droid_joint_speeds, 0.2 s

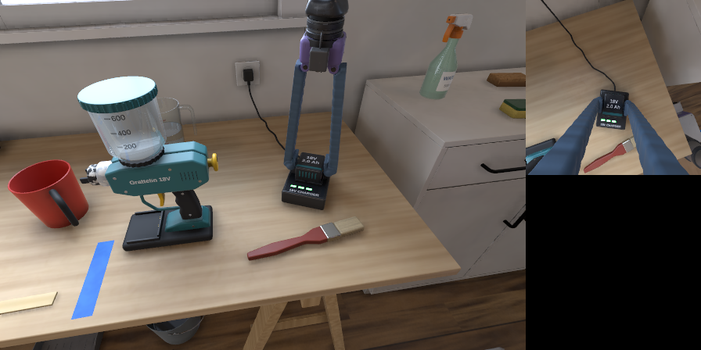R joints 51 43 108 -11 27 -105, 438 -558 81, -4 -9 -100, -90 44 0, 72. Torso joints 204. Camera 633 -23 500, -10 -76 -64, -99 15 -2

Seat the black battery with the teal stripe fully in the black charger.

[0.00, 0.01, 0.00, 0.00, 0.00, 0.00, 0.49, 0.000]
